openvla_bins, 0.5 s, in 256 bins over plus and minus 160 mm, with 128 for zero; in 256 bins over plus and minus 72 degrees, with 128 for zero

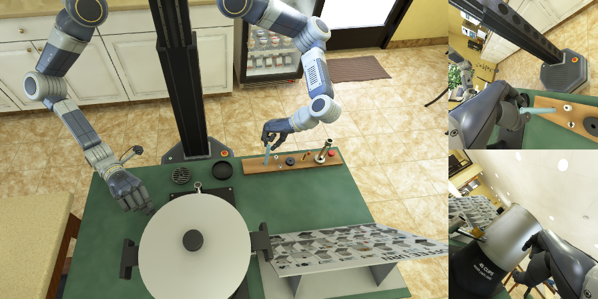R -208 172 648, 48 87 12, 52 -18 -83, 30, tips 15 15 124, 15 78 125, 7 44 74, -10 40 66, -21 39 59. L 163 -14 836, -19 77 60, 79 49 -38, 3, tips 15 -34 125, 16 -60 126, 6 -44 67, -10 -41 60, -21 -40 55. Base. Camera 807, -2 -59 -81

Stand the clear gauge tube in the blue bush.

128 128 128 128 128 128 80 128 128 128 128 128 128 128 128 128 128 128 128 128 128 128 93 136 84 128 119 115 0 128 128 128 128 128 128 128 128 128 128 128 128 128 128 128 128 128 128
